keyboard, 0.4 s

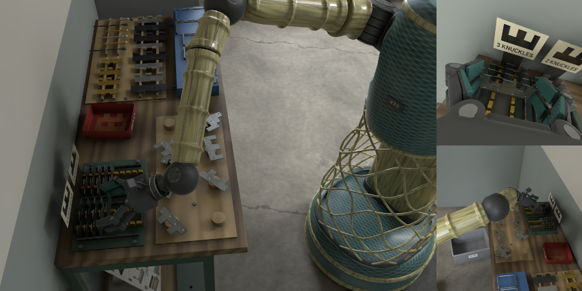R -305 968 659, -89 44 -8, -9 0 100, 99. Camera 1038, -1 74 67, 100 1 0

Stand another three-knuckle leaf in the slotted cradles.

> a4 f3 j2 x9
